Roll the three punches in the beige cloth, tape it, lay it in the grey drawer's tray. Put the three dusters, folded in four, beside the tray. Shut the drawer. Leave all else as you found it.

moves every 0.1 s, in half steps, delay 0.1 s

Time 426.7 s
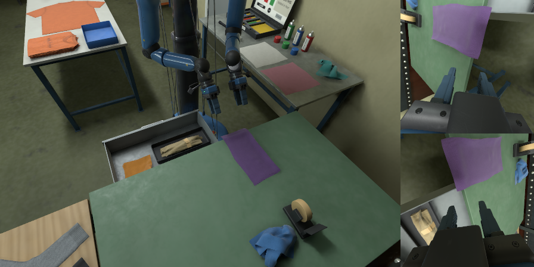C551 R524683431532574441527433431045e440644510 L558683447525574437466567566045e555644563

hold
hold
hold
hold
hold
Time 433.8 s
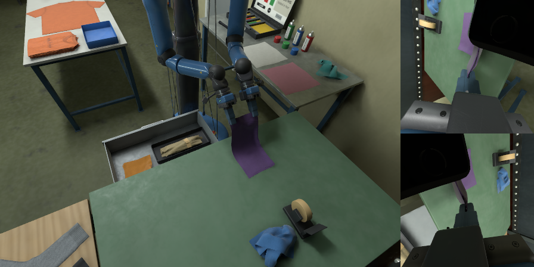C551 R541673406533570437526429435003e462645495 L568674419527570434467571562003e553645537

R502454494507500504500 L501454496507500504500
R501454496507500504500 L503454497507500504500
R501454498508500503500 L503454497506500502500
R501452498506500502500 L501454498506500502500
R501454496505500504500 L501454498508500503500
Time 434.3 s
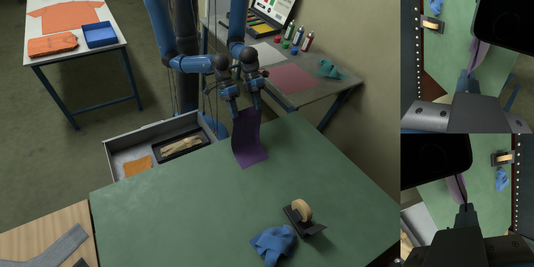C551 R542661405531575442529434430003e468644489 L569661418525575439465566567003e553644529

R501454498505500504500 L501454498508500503500
R499454502506500502500 L499454502505502504500
R498454506506500502500 L498454506503500503500
R494456511 L494456511504500501500
R493456515502500501500 L493454515
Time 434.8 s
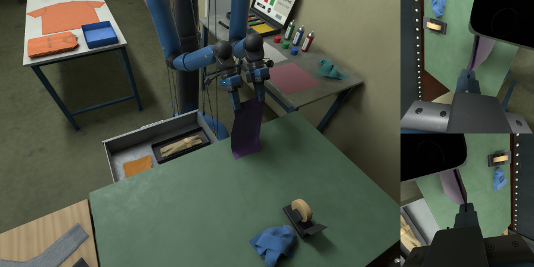C551 R541648405529579446530439427003e473642484 L569648418522579443464561570003e554642521

R492454516502500501500 L492454516502500501500
R492454516 L492456516
R493456515504500501500 L493456515504500501500
R493458515 L494458513
R496466511 L494466511
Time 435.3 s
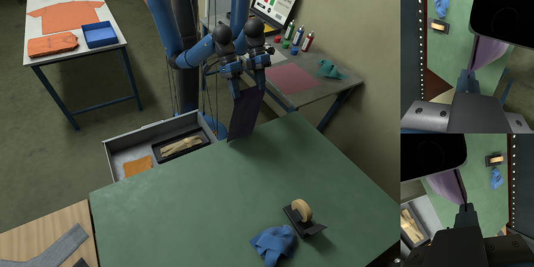C551 R539636410529580447531440426003e477641481 L567636422522580444464560572003e553641516

R497476508 L495476509502500501500
R499486504 L498486506
hold
hold
hold
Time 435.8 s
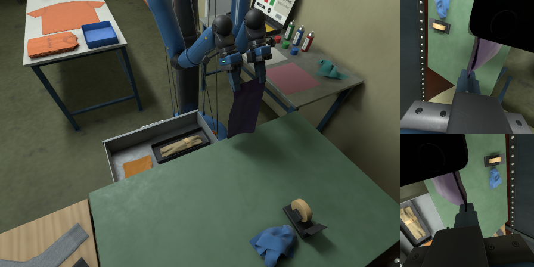C551 R539630411528581448531441425003e480640479 L566630424521581445463559572003e553639513

hold
hold
B500499500
B500496500
R497500501 B499490500
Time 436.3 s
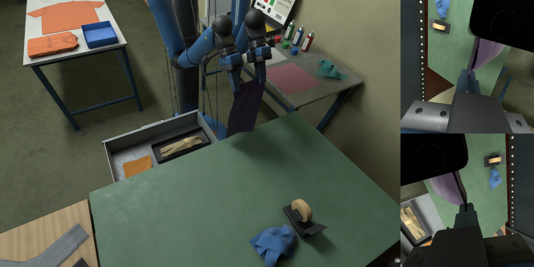C551 R539631411529580448531441425003e479640479 L566631424521581445463559572003e553639513

B498484500
B498478500
B497472500
B497467500
B496463500
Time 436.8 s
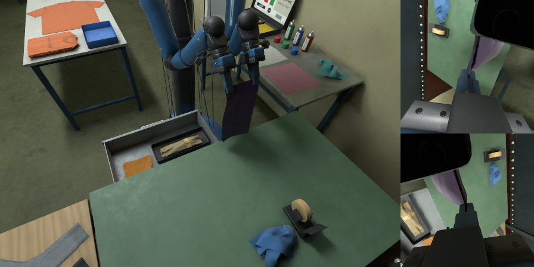C551 R530631408528580448531441425003e470640476 L557631421521581445463559572003e544639509

B496459500
B496455500
B496452500
B495449499
B494446499
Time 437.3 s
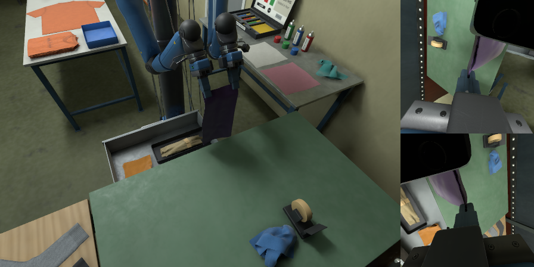C551 R508631401528580448531441425003e448640469 L535631413521581445463559572003e522639502

B494443500
B495442500
B495441500
B494441500
B494442500
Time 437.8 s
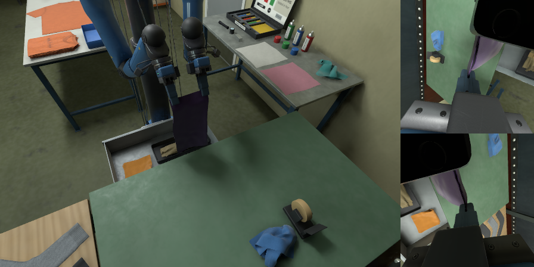C551 R477631390528580448530441425003e418640458 L505630403521581445463559572003e492639491

B494443500
B495444500
B495446500
L500500500 B495449499
B495452500
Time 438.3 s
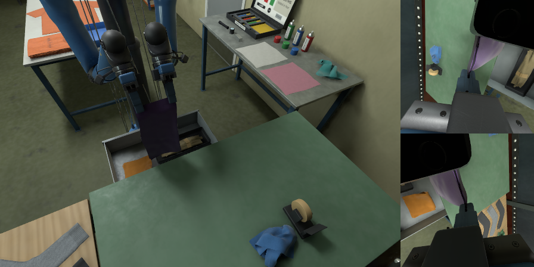C551 R447631380529580448530441425003e388640448 L475630393521581445463559572003e462639481

B496455500
B496459500
R504498501501500503500 B497464500
B497469500
R504500501 B497474500
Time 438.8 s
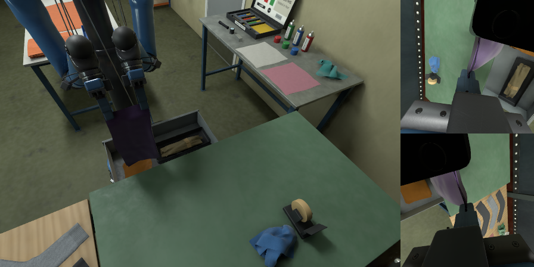C551 R425631372528581448531441425003e366639440 L452631385521581445464559572003e440639473

B498479500
B499485500
B499491500
hold
hold
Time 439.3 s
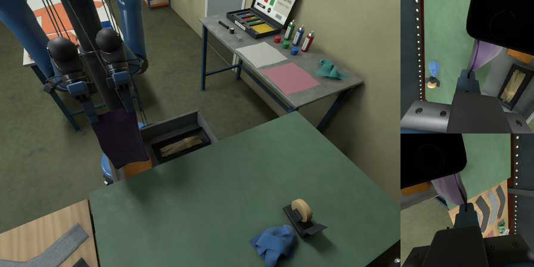C551 R415631369528581448531442425003e356639437 L442631381521581445464559572003e430639470

hold
hold
hold
hold
hold
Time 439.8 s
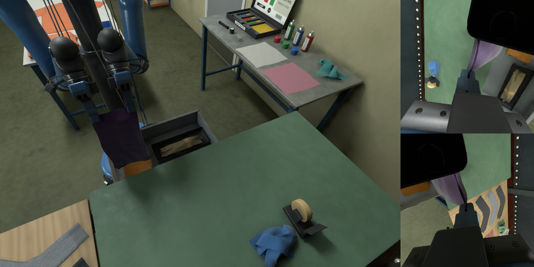C551 R416631369528581448531442425003e357639437 L443631382521581445463559572003e430639470

hold
hold
hold
hold
hold
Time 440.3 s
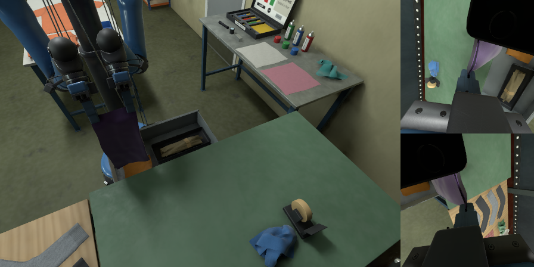C551 R415631369528581448531442425003e356639437 L442631381521581445463559572003e430639470

hold
hold
R497506508 L497506508
R495516515502500501500 L495516515502500501500
R491524522 L491524522
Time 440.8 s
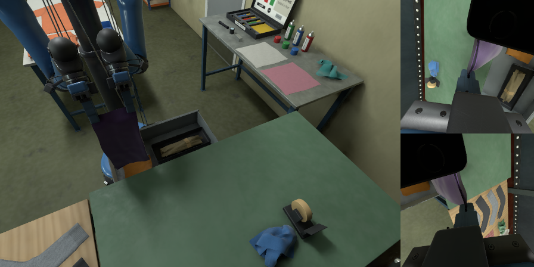C551 R415631369528581448531442425003e356640437 L442631382521581445463559572003e430640471

R489530528502500501500 L487530527502500501500
R487534532502500501500 L486534531502500501500
R486536531504500501500 L487536532503500503500
R486534531 L488534530
R488534530504498501500 L488534530504502501500
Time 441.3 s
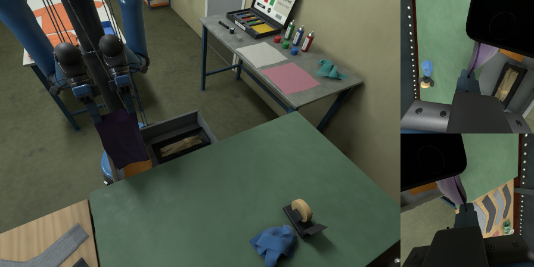C551 R412640377527582450531443424003e349643444 L439640389520582447463557573003e429643481

R488536530 L487536532
R488534530502500501500 L486534531504500501500
R486534531504500501500 L486534531
R486534531 L488534530501500503500
R487534532 L488534530501500503500
